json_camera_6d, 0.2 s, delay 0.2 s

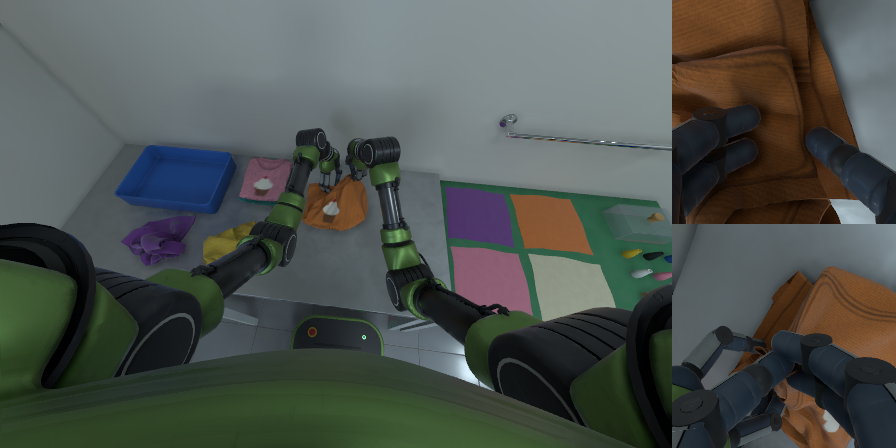R 64 -180 815, -6 27 96, 50 84 -20, 0, tips 0 -3 146, 12 2 147, -12 8 147. L -12 -146 915, 11 69 71, 57 -63 53, 28, tips 0 22 146, 12 -23 147, -12 -23 146. Base. Head 5 62. Camera 784, 0 -47 -88
{"right": {"position": [0.064, -0.180, 0.815], "rotation": [0.866, -0.464, 0.188, 0.497, 0.843, -0.205], "gripper": 0.000, "thumb": [0.000, -0.003, 0.146], "index": [0.012, 0.002, 0.147], "middle": [-0.012, 0.008, 0.147]}, "left": {"position": [-0.012, -0.146, 0.915], "rotation": [-0.812, -0.353, 0.465, 0.574, -0.628, 0.525], "gripper": 0.028, "thumb": [0.000, 0.022, 0.146], "index": [0.012, -0.023, 0.147], "middle": [-0.012, -0.023, 0.146]}, "base": [0.000, 0.000, 0.000], "head": [0.089, 1.083]}

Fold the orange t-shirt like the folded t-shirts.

{"right": {"position": [0.064, -0.180, 0.815], "rotation": [0.866, -0.464, 0.187, 0.497, 0.843, -0.205], "gripper": 0.000, "thumb": [0.000, 0.012, 0.138], "index": [0.012, -0.010, 0.141], "middle": [-0.012, -0.004, 0.142]}, "left": {"position": [-0.015, -0.143, 0.913], "rotation": [-0.811, -0.353, 0.466, 0.575, -0.627, 0.526], "gripper": 0.011, "thumb": [0.000, 0.012, 0.146], "index": [0.012, -0.015, 0.147], "middle": [-0.012, -0.015, 0.146]}, "base": [0.000, 0.000, 0.000], "head": [0.089, 1.083]}
